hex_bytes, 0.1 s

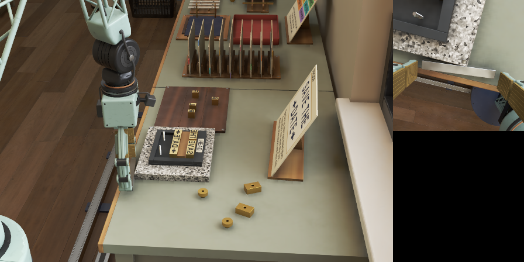R -204 905 1318, 0 100 0, 2 0 -100, 144. Base. Camera 923, -1 51 86, 100 2 0

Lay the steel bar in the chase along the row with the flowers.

8008008008008008004F8800800800
